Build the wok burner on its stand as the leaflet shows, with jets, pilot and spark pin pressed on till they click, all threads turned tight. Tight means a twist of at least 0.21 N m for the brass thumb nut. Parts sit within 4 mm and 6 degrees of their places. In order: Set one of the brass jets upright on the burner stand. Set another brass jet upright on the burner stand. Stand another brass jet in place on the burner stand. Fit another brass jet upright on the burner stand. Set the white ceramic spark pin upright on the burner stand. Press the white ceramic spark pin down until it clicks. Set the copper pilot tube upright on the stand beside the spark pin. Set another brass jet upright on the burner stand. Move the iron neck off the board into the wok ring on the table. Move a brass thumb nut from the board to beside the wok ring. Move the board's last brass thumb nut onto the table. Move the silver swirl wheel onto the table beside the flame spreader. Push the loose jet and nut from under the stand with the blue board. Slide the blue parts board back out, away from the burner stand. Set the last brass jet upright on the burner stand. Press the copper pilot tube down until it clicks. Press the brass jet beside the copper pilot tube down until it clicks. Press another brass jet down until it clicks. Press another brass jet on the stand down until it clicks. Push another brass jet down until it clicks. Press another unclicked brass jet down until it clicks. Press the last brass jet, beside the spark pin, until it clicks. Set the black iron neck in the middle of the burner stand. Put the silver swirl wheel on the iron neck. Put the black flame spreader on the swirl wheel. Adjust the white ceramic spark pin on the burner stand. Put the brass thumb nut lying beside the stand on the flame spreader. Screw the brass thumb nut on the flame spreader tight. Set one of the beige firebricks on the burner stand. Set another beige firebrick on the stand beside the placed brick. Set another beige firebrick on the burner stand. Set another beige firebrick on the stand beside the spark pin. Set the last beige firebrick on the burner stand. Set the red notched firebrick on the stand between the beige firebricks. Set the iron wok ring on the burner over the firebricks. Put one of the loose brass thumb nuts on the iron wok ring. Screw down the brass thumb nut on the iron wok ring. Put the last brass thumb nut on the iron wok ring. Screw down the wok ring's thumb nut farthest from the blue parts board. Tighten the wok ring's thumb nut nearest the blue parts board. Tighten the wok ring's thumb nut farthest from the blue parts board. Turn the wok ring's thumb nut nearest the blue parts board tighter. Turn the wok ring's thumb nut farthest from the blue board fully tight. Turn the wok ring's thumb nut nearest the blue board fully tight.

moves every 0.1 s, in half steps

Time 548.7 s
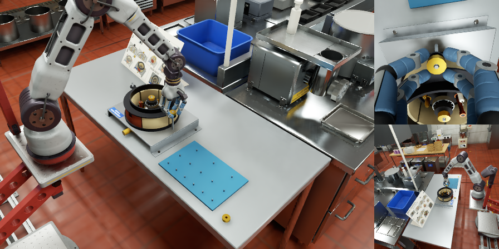C540 R492715526500600500424500434019t518483646i518517646m482517646r482483647e433585498

R500500500502398500500
R500500500502388500500
R500500500500386500500
R500500500500386500500
R500500500502386500500
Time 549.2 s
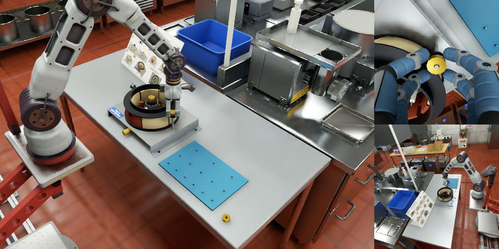C540 R492715526500600500504500400019t518483646i518517646m482517646r482483647e433585498

R500500500502386500500
R500500500500384500500
R500500500500384500500
R500500500502386500500
R500500500502386500500
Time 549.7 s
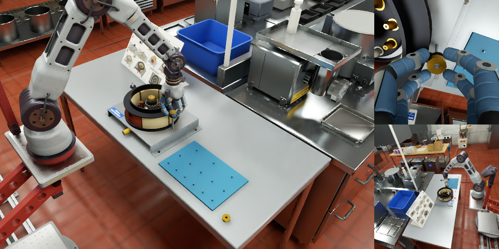C540 R492715526500600500593500464019t518483646i518517646m482517646r482483647e433585498

R500500500502386500500
R500500500500386500500
R500500500500386500500
R500500500500386500500
R500500500502386500500
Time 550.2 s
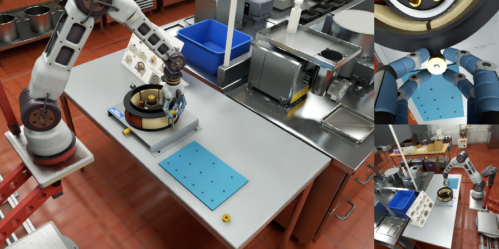C540 R492715526500600500578500563019t518483646i518517646m482517646r482483647e433585498

R500500500502384500500
R500500500500384500500
R500500500500386500500
R500500500502386500500
R500500500502386500500
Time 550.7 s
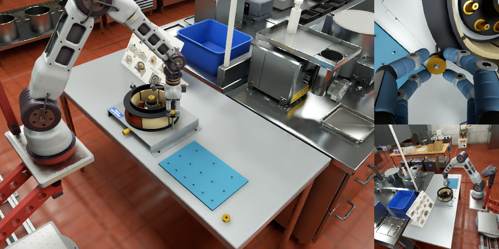C540 R492715526500600500483500599019t518483646i518517646m482517646r482483647e433585498

R500500500500386498500
R500500500500386498500
R500500500500386500500
R500500500500386500500
R500500500500410500500
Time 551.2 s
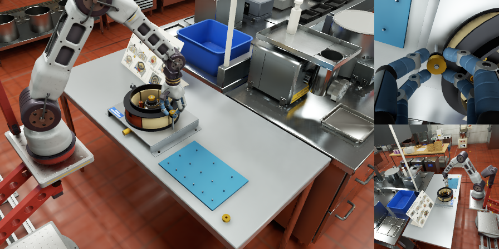C540 R492715526500600500406500534019t518483646i518517646m482517646r482483647e433585498

R500500500500454500500
hold
hold
Rt500501500i500499500m500499500r500503499
Rt500504500i500496500m500496500r500506499
hold
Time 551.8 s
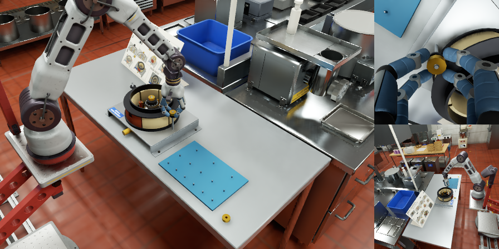C540 R492715526500600500401500515017t518484646i518516646m482516646r482485647e433585498

Rt500504500i500496500m500496500r500505500
Rt500504500i500496500m500496500
Rt500501500i500498500m500498500r500502500
Rt500505498i500493497m500493497r500508496
Rt500508496i500488495m500488495r500513494
Rt500505498i500494498m500494498r500508497
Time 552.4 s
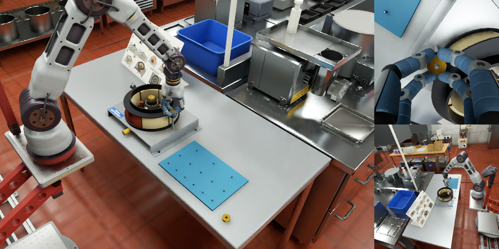C540 R492715526500600500401500515000t518492645i518508644m482508645r482493645e433585498

Rt500504499i500495498m500494498r500507498
R500498500500508500500t500504499i500494498m500493498r500508498
R500500500500548500500t500505498i500493497m500492497r500509496
R500500500500590500500t500505498i500492497
R498500500500610500500i500494498r500507497
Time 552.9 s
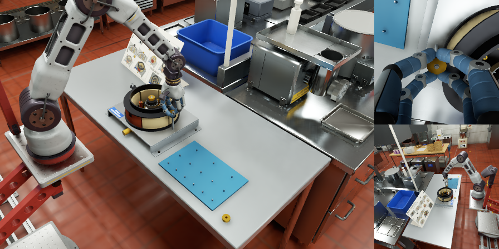C540 R492715526500600500417500556000t519492645i518507644m482508645r482494645e433585498

R498500500500614500500m500493497
R500500500500614502500r500508497
R500500500500614502500r500507497
R500500500498614500500
R500500500498614500500t500503499i500496499m500495498r500505498
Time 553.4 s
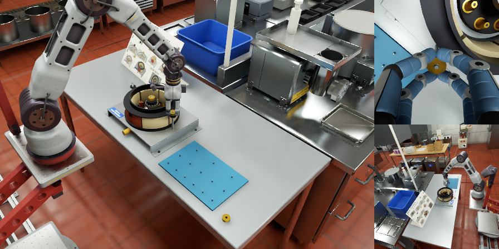C540 R492715526500600500507500600000t519492645i518507645m482508645r482493645e433585498

R500500500500616500500i500497499r500504498
R498500500500616500500t500502500m500496499
R498500500500614500500i500498499m500497499r500502499
R500500500500614500500t499501500i500499500m500498500
R500500500500616500500t499500500r500501500
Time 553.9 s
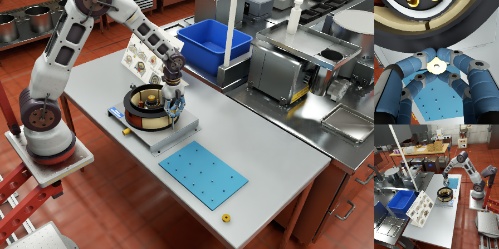C540 R492715526500600500585500552000t519492646i518508645m482508646r482493645e433585498

R500500500500616502500i500499500m500499500r500501500
R500500500500614502500i500499500r500499500
R500500500498614500500i500500501m500499500
R498500500498614500500t500499500
R498500500500616500500
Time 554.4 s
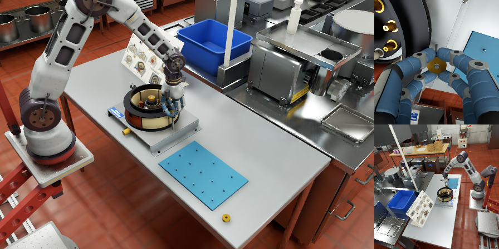C540 R492715526500600500587500452001t519492646i518508646m482509646r482492646e433585498

R500500500500616500500m500500499
R500502500500614500500i500500499
R500502500498614500500
R500500500498614500500
R500500500500614500500t500501500i500499500m500498500r500501500
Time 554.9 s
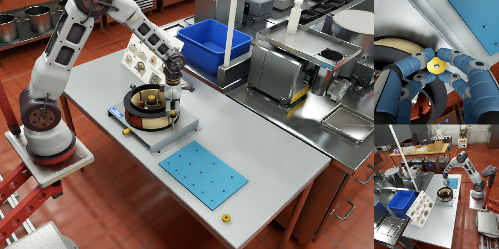C540 R492715526500600500501500400002t519490646i518508646m482509646r482492646e433585498

R500500500500616500500t500503499i500496499m500495499r500504499
R500500500500616500500t500504498i500495498m500494498r500505498
R500500500500606500500t500503499i500497499m500496499r500504499
R500500500500568500500t500502499i500498499m500498499r500502499
Rt500501500i500499500
